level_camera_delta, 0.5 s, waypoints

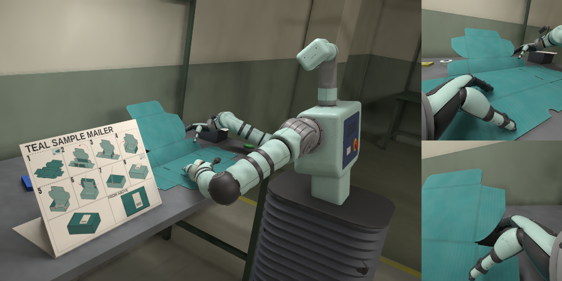R -28 606 1789, -54 64 -55, -72 0 70, 81, tips 13 -10 103, 17 89 104, 4 89 105. L 39 649 1456, 38 66 65, 81 10 -58, 76, tips 20 4 105, 18 -81 107, 6 -88 105. Base. Camera 1441, 4 32 95, 99 -14 0

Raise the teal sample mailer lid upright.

R538450491496463502500t501500500i501497500m500500500 L500508501499500500485t494495501i500498500m497504501 B500500500
